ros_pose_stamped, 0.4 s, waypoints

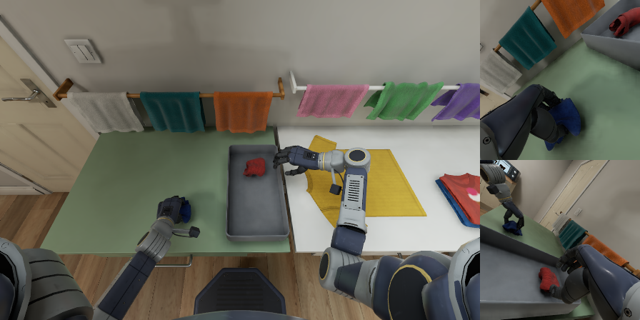R 486 -154 953, 17 44 -88, 33 82 47, 37, tips 15 21 124, 21 73 125, 4 73 125, -13 73 122, -28 76 109. L 376 227 825, 24 2 -97, -97 -8 -24, 27, tips 15 -25 124, 21 -67 126, 4 -67 125, -13 -64 122, -27 -66 109. Base. Head 0 55. Camera 104 0 1559, 57 0 -82, 0 -100 0
right_pose: {position: {x: 0.4859, y: -0.1543, z: 0.9528}, orientation: {x: 0.182, y: 0.953, z: 0.237, w: 0.044}}
right_gripper: {position: 0.0369}
right_thumb: {thumb_x: 0.0148, thumb_y: 0.0209, thumb_z: 0.1244}
right_index: {index_x: 0.0212, index_y: 0.0729, index_z: 0.1252}
right_middle: {middle_x: 0.0039, middle_y: 0.0726, middle_z: 0.1251}
right_ring: {ring_x: -0.0127, ring_y: 0.0731, ring_z: 0.1217}
right_little: {little_x: -0.0277, little_y: 0.0756, little_z: 0.1093}
left_pose: {position: {x: 0.3759, y: 0.2274, z: 0.8250}, orientation: {x: -0.729, y: 0.674, z: -0.081, w: 0.088}}
left_gripper: {position: 0.0273}
left_thumb: {thumb_x: 0.0151, thumb_y: -0.0246, thumb_z: 0.1242}
left_index: {index_x: 0.0207, index_y: -0.0666, index_z: 0.1257}
left_middle: {middle_x: 0.0040, middle_y: -0.0672, middle_z: 0.1252}
left_ring: {ring_x: -0.0126, ring_y: -0.0639, ring_z: 0.1217}
left_little: {little_x: -0.0274, little_y: -0.0657, little_z: 0.1091}
base: {forward: 0.0000, left: 0.0000, turn_left: 0.000}
head: {pan: 0.000, tilt: 0.961}

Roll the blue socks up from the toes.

right_pose: {position: {x: 0.4858, y: -0.1545, z: 0.9528}, orientation: {x: 0.183, y: 0.953, z: 0.237, w: 0.044}}
right_gripper: {position: 0.0371}
right_thumb: {thumb_x: 0.0149, thumb_y: 0.0208, thumb_z: 0.1244}
right_index: {index_x: 0.0211, index_y: 0.0712, index_z: 0.1251}
right_middle: {middle_x: 0.0040, middle_y: 0.0726, middle_z: 0.1251}
right_ring: {ring_x: -0.0126, ring_y: 0.0732, ring_z: 0.1217}
right_little: {little_x: -0.0276, little_y: 0.0750, little_z: 0.1093}
left_pose: {position: {x: 0.3754, y: 0.2272, z: 0.8261}, orientation: {x: -0.730, y: 0.675, z: -0.074, w: 0.077}}
left_gripper: {position: 0.0448}
left_thumb: {thumb_x: 0.0150, thumb_y: -0.0166, thumb_z: 0.1242}
left_index: {index_x: 0.0207, index_y: -0.0771, index_z: 0.1257}
left_middle: {middle_x: 0.0040, middle_y: -0.0768, middle_z: 0.1252}
left_ring: {ring_x: -0.0127, ring_y: -0.0774, ring_z: 0.1217}
left_little: {little_x: -0.0274, little_y: -0.0794, little_z: 0.1092}
base: {forward: 0.0000, left: -0.0004, turn_left: 0.000}
